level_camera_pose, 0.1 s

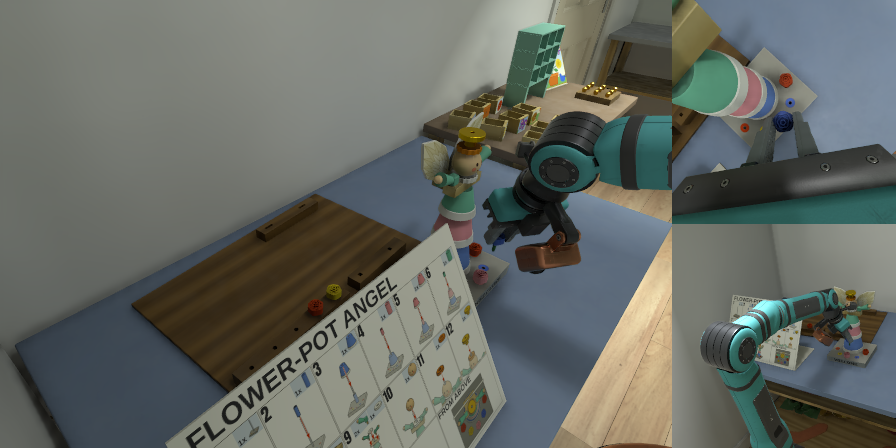R 290 456 606, -9 91 40, 98 0 21, 24. Base. Camera 586, 0 58 81, 100 -1 0
R573614401491591540598500521024 B500500500

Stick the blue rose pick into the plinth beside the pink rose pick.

R574624407489591539596500527018
